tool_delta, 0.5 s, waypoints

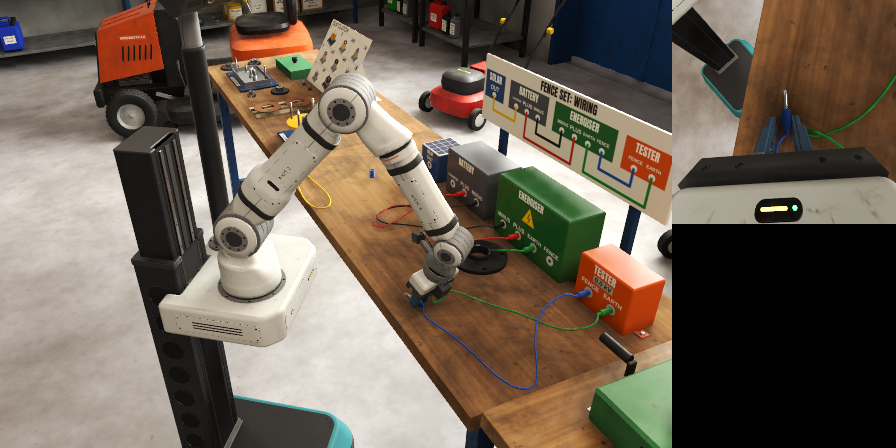R 155 931 1151, -26 90 34, 80 0 61, 22. Base. Camera 1801, -2 53 85, 100 5 0

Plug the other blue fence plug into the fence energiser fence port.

R499500505500500500500 B500500500
